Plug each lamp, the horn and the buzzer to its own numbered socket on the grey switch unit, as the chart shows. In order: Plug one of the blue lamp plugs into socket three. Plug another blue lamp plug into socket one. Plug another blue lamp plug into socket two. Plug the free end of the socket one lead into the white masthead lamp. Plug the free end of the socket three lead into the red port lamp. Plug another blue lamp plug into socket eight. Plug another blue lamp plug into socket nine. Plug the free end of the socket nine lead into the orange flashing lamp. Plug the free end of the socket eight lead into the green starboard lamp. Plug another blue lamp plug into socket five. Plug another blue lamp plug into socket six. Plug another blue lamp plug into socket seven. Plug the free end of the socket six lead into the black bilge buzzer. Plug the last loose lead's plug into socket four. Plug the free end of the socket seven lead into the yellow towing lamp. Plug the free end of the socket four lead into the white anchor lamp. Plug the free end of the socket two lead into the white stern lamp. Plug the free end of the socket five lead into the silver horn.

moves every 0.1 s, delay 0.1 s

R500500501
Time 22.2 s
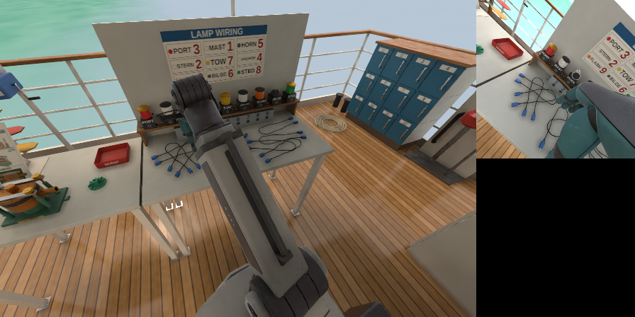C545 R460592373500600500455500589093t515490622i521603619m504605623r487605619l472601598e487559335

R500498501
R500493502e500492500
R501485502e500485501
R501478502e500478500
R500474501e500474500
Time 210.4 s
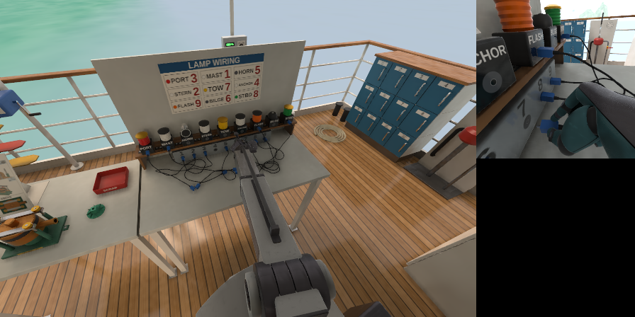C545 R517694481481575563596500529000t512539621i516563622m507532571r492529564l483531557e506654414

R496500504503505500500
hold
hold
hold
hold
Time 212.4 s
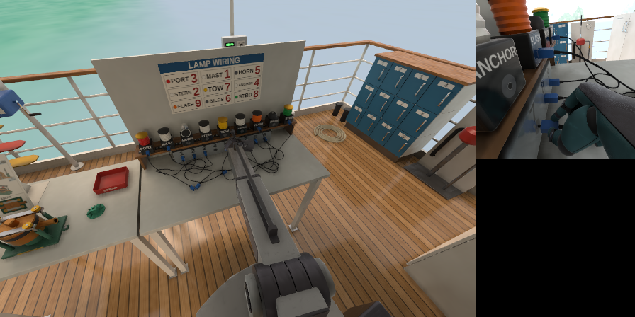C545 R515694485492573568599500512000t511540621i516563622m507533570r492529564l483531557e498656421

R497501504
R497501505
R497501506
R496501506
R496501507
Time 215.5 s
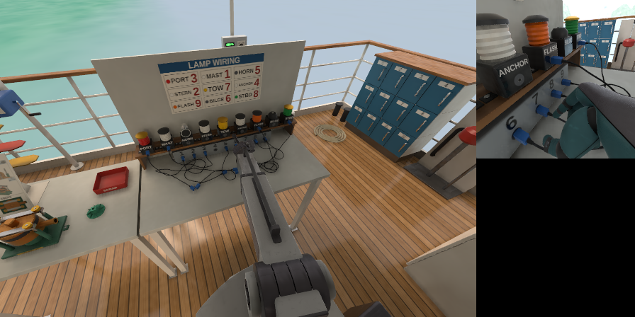C545 R509685469461574555582500558014t514525622i515574623m506534580r492529573l482530564e511646398

R491494482500469500500i500497500m500501503r500501503
R491496482500468500500t501500500m500501503r500501502
R490497482499467500500m500501503l500501502
R487497482499465500500m500501503
R486498482500464500500
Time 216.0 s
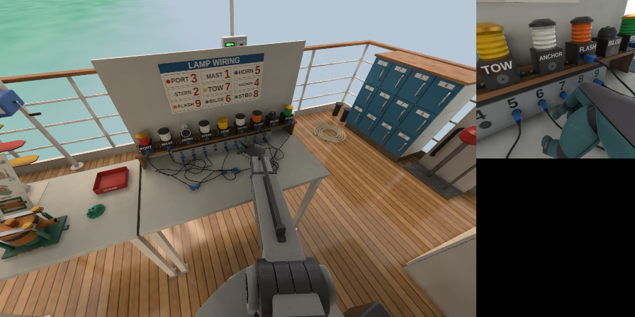C545 R502683456439575524537500593014t515525622i515571623m506536584r492531578l482532570e527643393

R486499481500464501500
R486500481499464501500m500500501
R485501481499464500500
R484502480499464500500
R483503479500465500500
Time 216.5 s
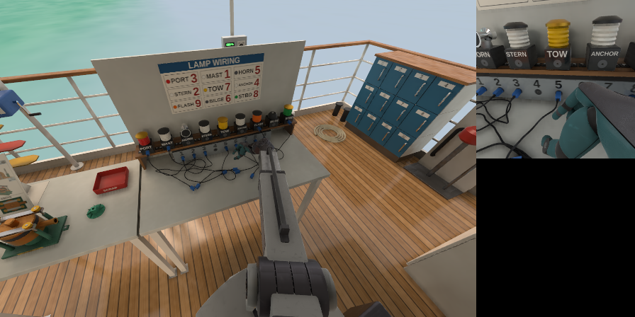C545 R495682444437576483474500597014t515525622i515571623m506536587r492531578l482533570e536643402

R482504478500465500500
R481505476499465500500
R480507475499466499500
R480508475499472499500
R482509476499479500500
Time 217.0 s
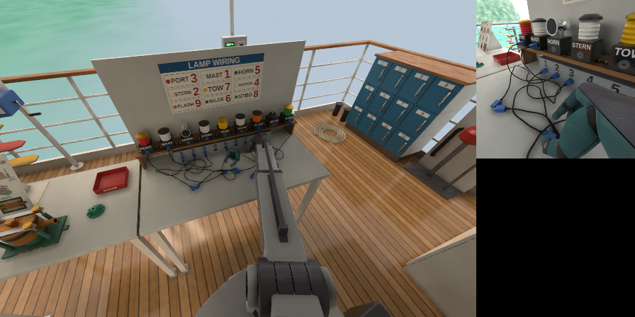C545 R486684430459577451423500563014t515525622i515571623m506536587r492531578l482533570e530645415

R486508480499488500500
R491506486499495500500
R495503493
hold
hold
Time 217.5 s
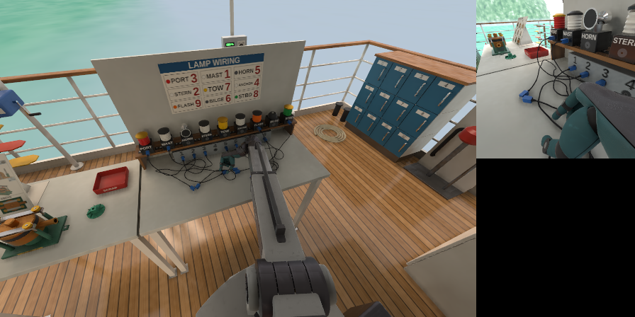C545 R481688421470577443412500547014t515525622i515571623m506536587r492531578l482533570e523648414

hold
B500498500
B499491500
B498479500
B496467500
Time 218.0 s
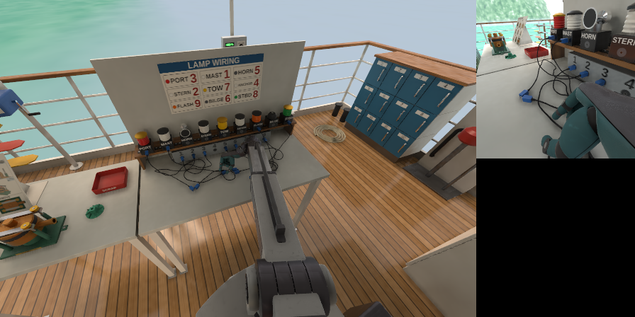C545 R481687421470577443412500547014t515525622i515571623m506536587r492531578l482533570e523647414

B495456501
B494449501
B494444500
B494442500
B494443501
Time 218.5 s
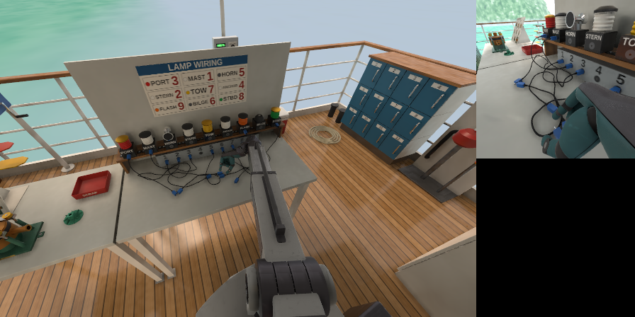C545 R481687421470577443412500547014t515525622i515571623m506536587r492531578l482533570e520648413

B494448501
B495456500
B496467500
B498479501
hold
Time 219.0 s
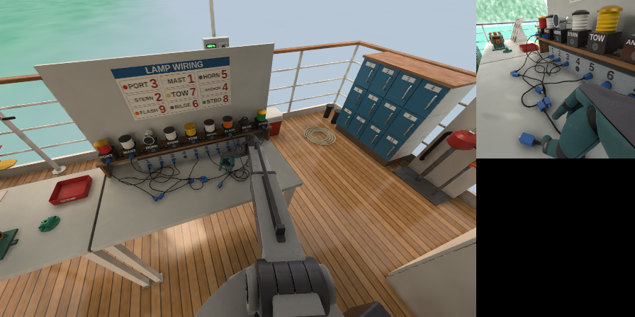C545 R480688421470576443412500547014t515525622i515571623m506536587r492531578l482533570e521648413

hold
hold
hold
R497507492
R492514483
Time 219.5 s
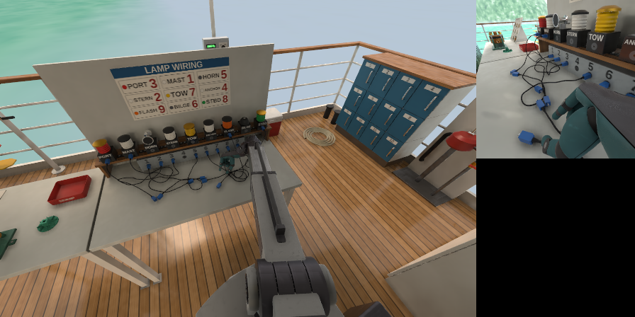C545 R480688420470577443412500547014t515525622i515571623m506536587r492531578l482533570e523648414

R489520477
R489524476
R491524481
R494522487
R497515493
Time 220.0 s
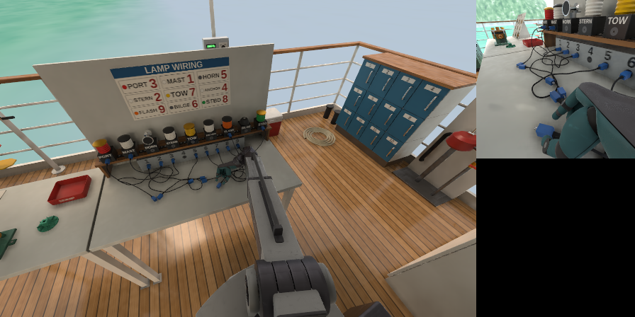C545 R475699410470577443412500547014t515525622i515571623m506536587r492531578l482533570e519656404

R499509497
R500504500
hold
R500500501
hold
Rt500501500i500495499
Rt500504500i501492499
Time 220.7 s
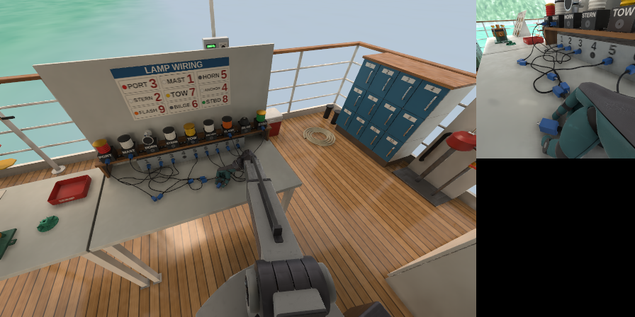C545 R475703408470577443412500547014t515525622i515570623m506536587r492531578l482533570e518660402

hold
Rt500504500i500499500
Rt500503500
Rt500503500i500501500
Rt500504500
Rt500504500
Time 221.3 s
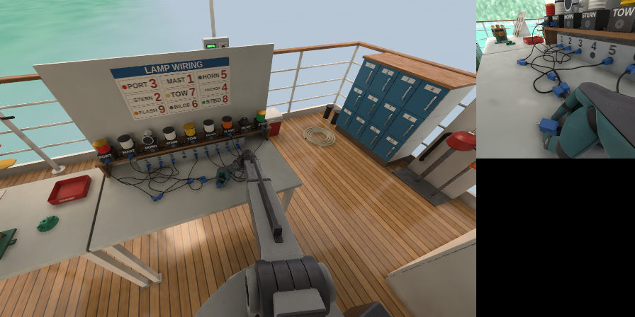C545 R475703408470577443412500547006t515530622i516565622m506536587r492531578l482533570e518660402

Rt500504500i500501500
Rt499504500i499501500
hold
Rt500503500i500501500
Rt500503500i500505500
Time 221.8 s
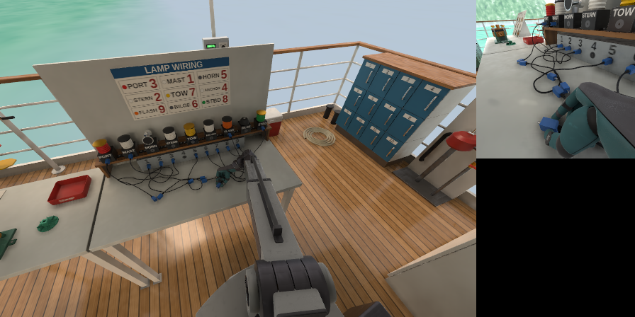C545 R475703408470577443412500547001t515535622i515565622m506536587r492531578l482533570e518660402

Rt500504500i500505501
Rt501512495i501490498m500499498r500500498l501500499
Rt504524487i504473492m500498496r500499496l501499496
Rt506534478i507460483l502499496
Ri506463484m500498496r500499496l502499496
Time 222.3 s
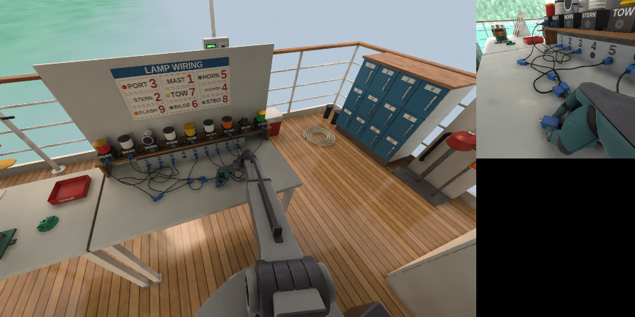C545 R475703408470577443412500547000t515540621i516566622m506536586r492531577l482532569e518660402

Rt505532480i506464485m500498496r500499496l502500496
Rm500498496r500499496l501499496
R500499501m500498496r500499496l501499496
R501493502i506463484m500498496r500499496l500499496
R503485505500501500500
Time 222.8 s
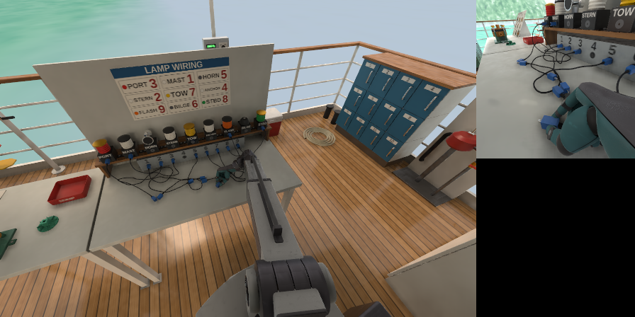C545 R475702408470577443412500547000t516541620i516566623m506535583r492529572l484531562e518660402

R509476513500507500500m501499496r500499496l500500497
R515471520500515500500t505531481m501499496r500499496
R519472525500523500500
R521476526500528500500m500499496r500500497l500501499
R522479527501530500500
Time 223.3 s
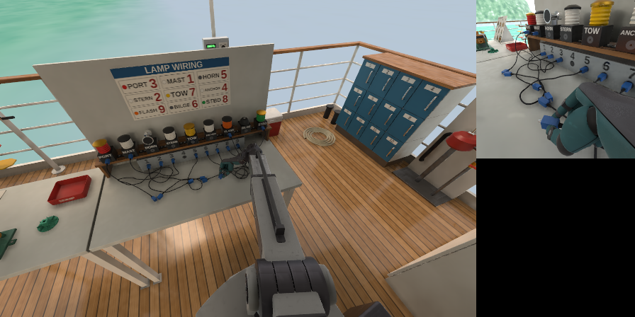C545 R480690416459577450423500564000t516541620i516566623m507534579r492528567l483530558e525650401

R522482526501531500500m500499496r500500497
R521484525500532500500m500499496r500501497
R521485524500533499500
R521486523501534499500m500499496
R520487522501534499500m500499496
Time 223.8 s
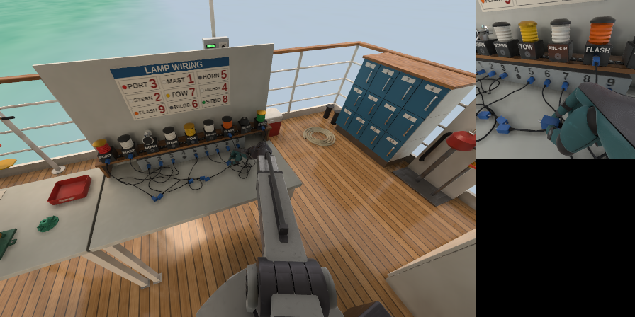C545 R491681431439577480469501595000t515541620i516566623m507533574r492529564l483531556e532641391

R519488522501533499500
R519488523501533499500
R519488523501534499500
R519488523501534499500
R519488524501533499500
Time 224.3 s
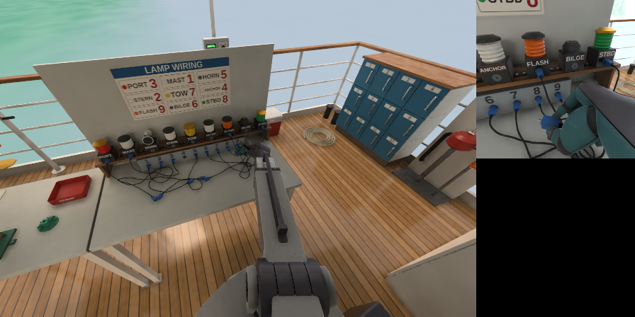C545 R502674444439577518529501596000t515541620i516566623m507532571r492529564l483531556e528635383

R519489525500532499500
R519490527500532499500
R520490529501532499500
R520492532501531498500
R518494535500528498500
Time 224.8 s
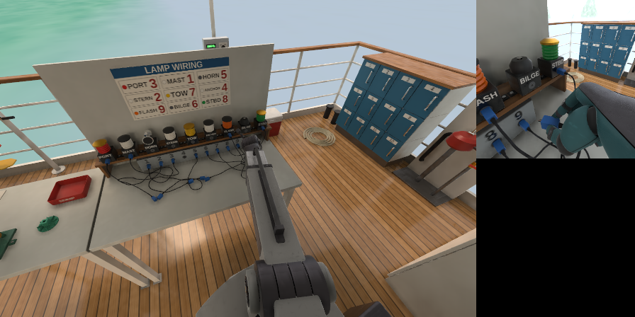C545 R513668458459577548577501564000t515541620i516566623m507532571r492529564l483531556e517630389

R512499535500522499500
R507503532501515499500
R502505524500508499500
R499505515
R498503507
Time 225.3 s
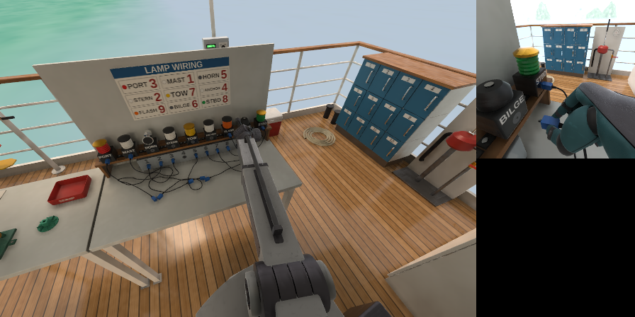C545 R520668474478578559594500534000t515541620i516566623m507532571r492529564l483531556e510630408

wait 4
Rt505530482
hold
hold
R500500502501500500500
R496501506502502500500
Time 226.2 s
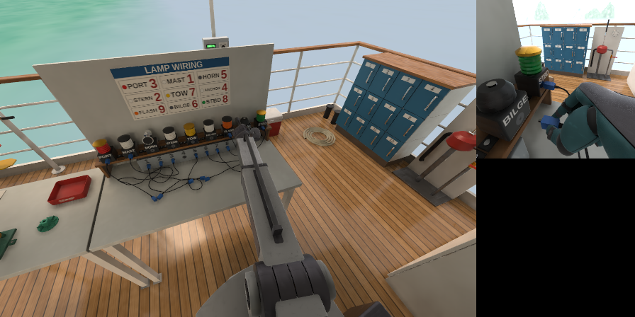C545 R519668476479578559594500534000t515541620i516566623m507532571r492529564l483531556e509631410

R491503511503505501500
R490503514504506501500
R491503514504505501500
R493502511503503501500
R496501508
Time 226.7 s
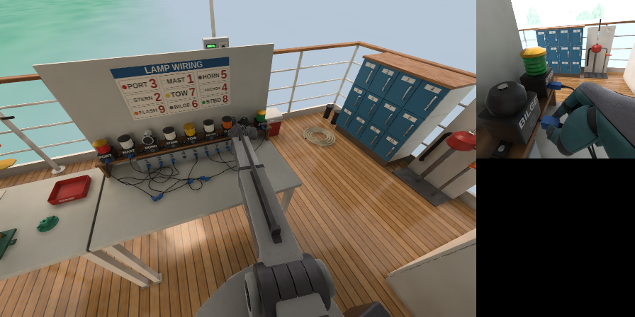C545 R515669482482574565596500526000t515541620i516566623m507532571r492529564l483531556e504633414

R498500506
R499500505
R499500504
R499501504
hold
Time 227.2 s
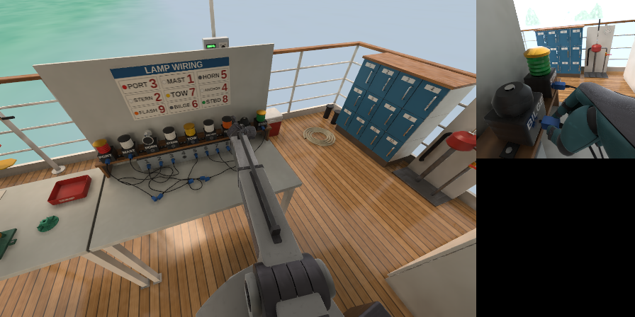C545 R514669485483573566597500526000t515541620i516565623m507532571r492529564l483531556e502634417

hold
R499501502500500500500
hold
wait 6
R499500503
R498500504t507529483
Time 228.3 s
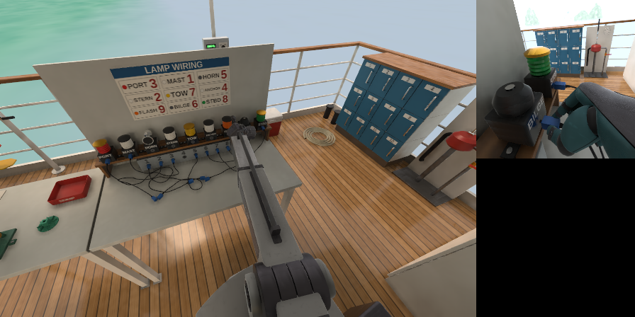C545 R514669485483573566597500525000t514541620i516566623m507532571r492529564l483531556e502634418

R497501505
R496501506
R496501506
R497501507
R496502508
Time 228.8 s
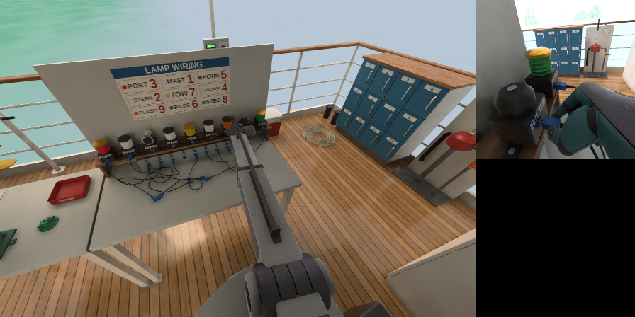C545 R513669486483573566597500525000t514542620i515566622m507532571r492529564l483531556e501634419

R496502509
R496502509
R496502508
R497501507
Rt508531481
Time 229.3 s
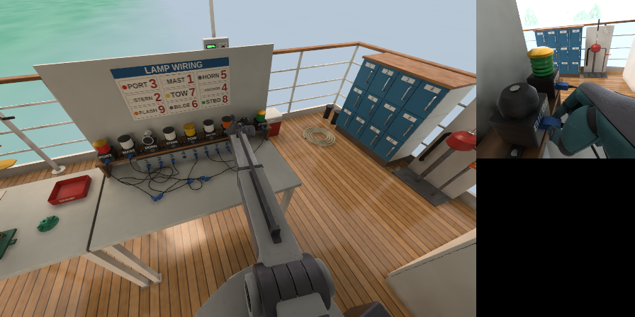C545 R513669487483573566597500525000t512542620i515566623m507532570r492529564l483531556e500634421

R498501504
R499501501
R500502500
R500501499
hold
hold
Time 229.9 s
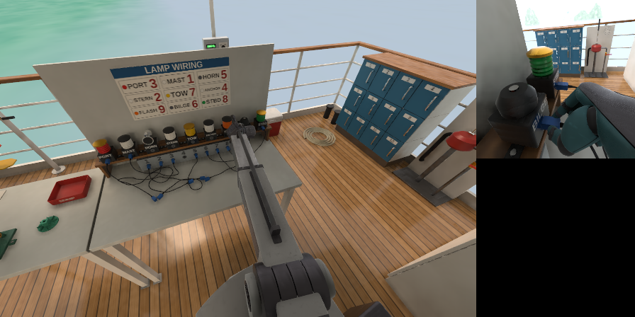C545 R514669486483573566597500525000t514542620i516566623m507532570r492529564l483531556e501634419

Rt504524487i504471490
R499501501t501509496i501490498r500500499
R499500501t500499500i499500500r500500501l499500500
R499498501i498500500r499500500l499500500
R500492496t500499500i499500500r500500499l501500500
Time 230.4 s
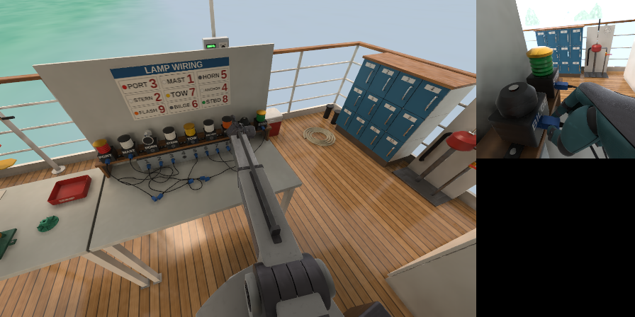C545 R514669486483573566597500526000t514541620i516568623m507532570r492529564l482531556e501634419

R499485488t500499500i500500499r500500499l501500500
R490480475t500497500i500501500
R480480465498498499500t500491501i500505500m500500503r500500503l500500502
R473487462491492497500t501487501m500501507l500500508
R470495464484487495500t501488502i499504500m500500509r499501509l500500510
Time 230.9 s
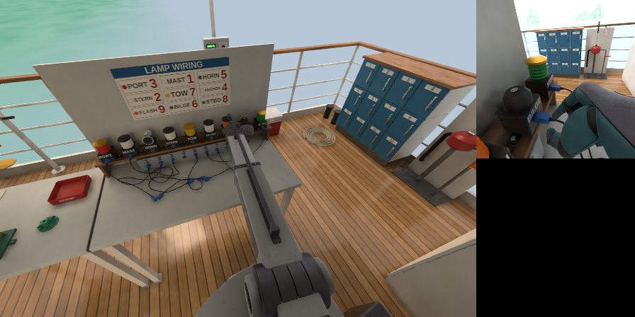C545 R508661474482575564596499528002t514535620i516572623m507532572r492529565l483531557e498627410

R467500468481483493500t501492501i499501500m500503510r499501506l500501510
R467504471479481490500i500499500r499501504
R467506475479479488500i500498500m500502505r500501503
R467508478479479487500i500497500m499501503r500501503
R466509480479479485500i500497500m499501503r500501503l500501502
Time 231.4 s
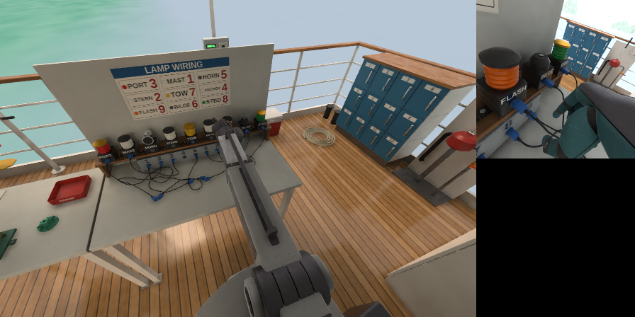C545 R491663457482594528581499558014t515525622i515573623m507535583r492530575l482532567e489619401

R465510482480478484500m500501503r500501502l500501502
R465510482482478482500m500501502
R466510482484479481500r500500501
R465510481486479480500l500500501
R465510479488479479500
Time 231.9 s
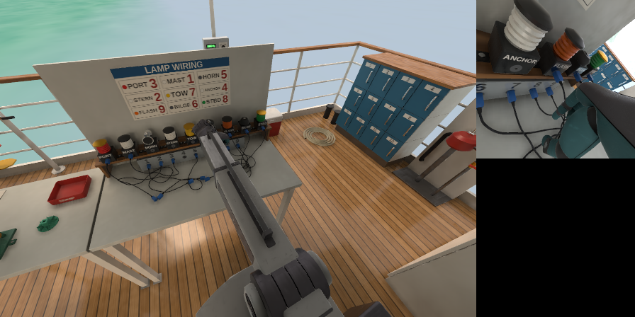C545 R474668445511599494553499585013t515525622i515571623m506536586r492531578l482533569e471619400

R465510478489479478500l500500501
R465510477491479477500
R463511476493479477500
R462513474495480477500
R462514473497481478500
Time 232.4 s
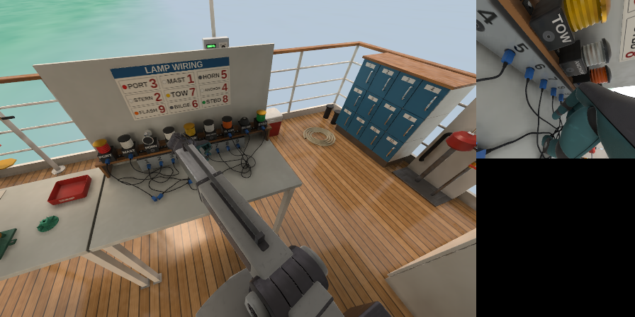C545 R456673432554584492516499599013t515525622i515571623m506536586r492531578l482532570e446627390

R463515472498483480500
R468516474499486485500
R474517479500490490500
R485516487500495495500
R494513495
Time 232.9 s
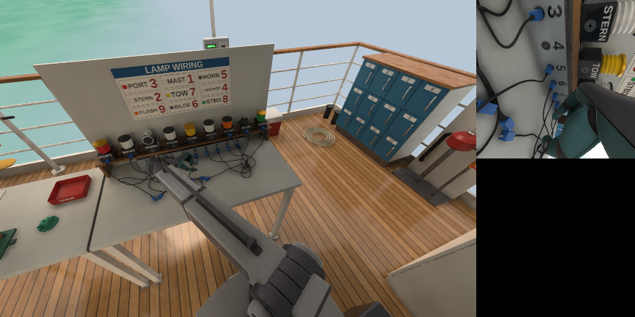C545 R440681419576564508490500600013t515525622i515571623m506536586r492531578l482532570e427641373

R500507499
hold
hold
hold
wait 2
R502500502
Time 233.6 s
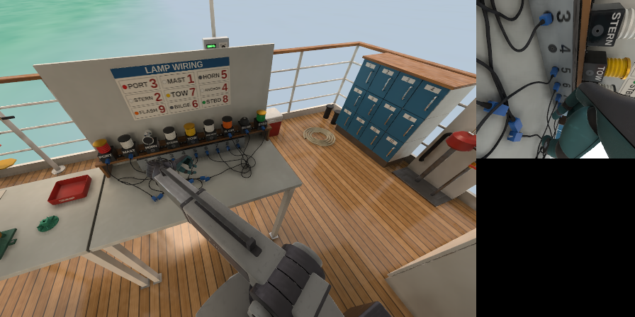C545 R440683418576564508490500600013t515525622i515571623m506536586r492531578l482532570e425645371

hold
hold
hold
R505510500
R508521500500499500500
R510530501500498500500
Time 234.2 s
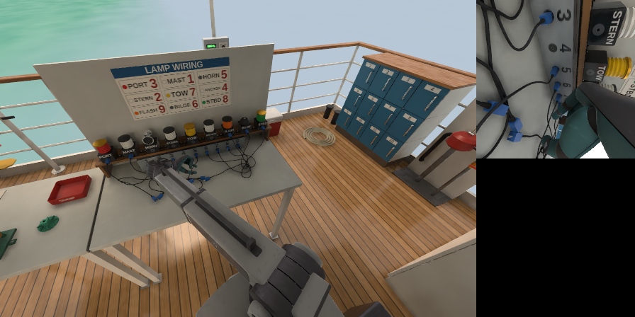C545 R441685419576564508490500600013t515525622i515571623m506536586r492531578l482532570e426646371

R510534501500497500500
R509532501
R506526500
R503517500
R502509500
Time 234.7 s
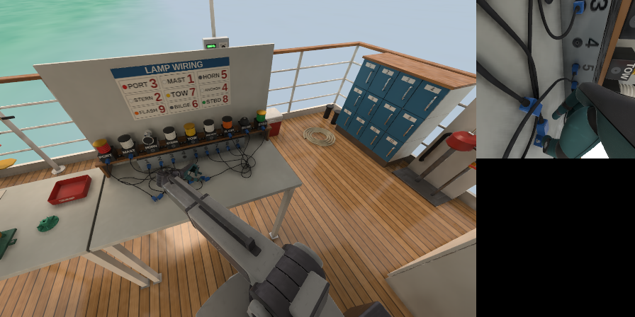C545 R445700419576564510487500599013t515525622i515571623m506536586r492531578l482532570e431659370

R501504501
hold
hold
R501499501500499500500
hold
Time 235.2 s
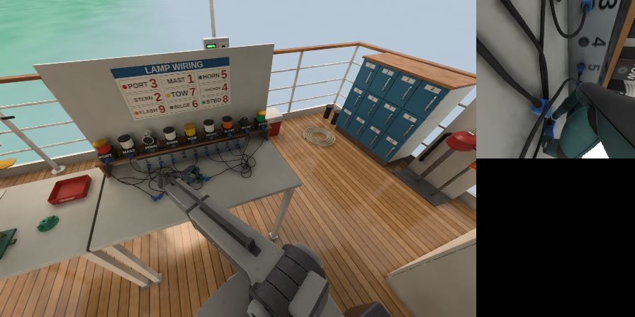C545 R445703419576564510487500599013t515525622i515571623m506536586r492531578l482532570e431662370

hold
R500500501t501501500i500497500
Rt500504500i500494499
Ri500494499
Rt500504500i500495499
Rt500504500i500500501
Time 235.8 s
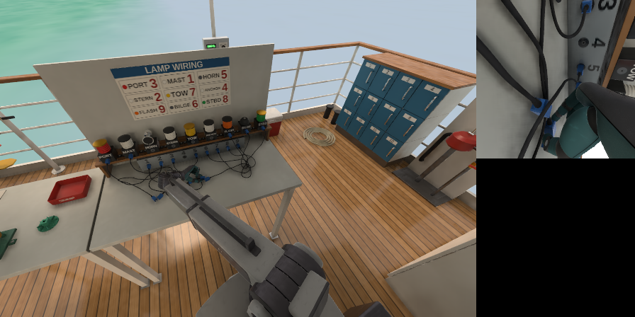C545 R445703419576564511486500599007t515528622i516565622m506536587r492531578l482532570e431662370

Rt500504500
Rt500504500
Rt500504500i500497499
Rt500504500i500495499
Rt500504500i500498500
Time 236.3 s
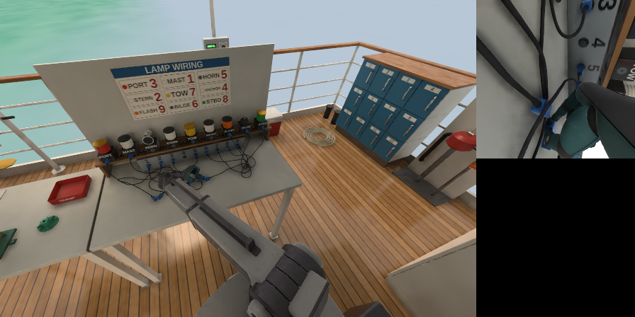C545 R445703419576564511486500599001t515534622i516564622m506536587r492531578l482532570e431662370

Rt500500499i499505501
Rt502514494i502490497m500500498r500499497l501500499
Rt504527486i505474491m500498496r500499496l501499496
Rt505536479i507462483m500498496r500499496l502499496
Rt505534481m500498496r500499496l502499496
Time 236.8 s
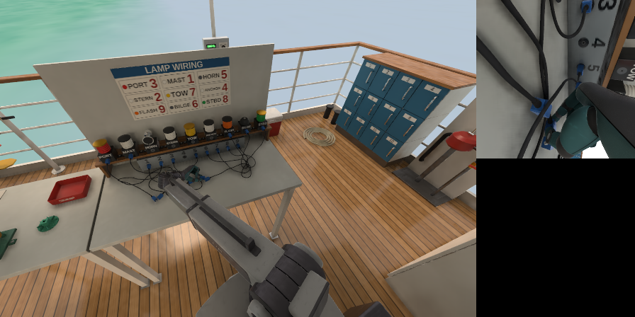C545 R445703419576564511486500599000t516538620i516563622m506535584r492531576l482532568e431662370

Rm500498496r500499496l502500496
R500499501m500499496r500499496l501499496
R500493501t505533480m501499496r500499496l501499496
R499485501500499500500m501499496r500499496l500499496
R495479503500491500500m500499496r500499496
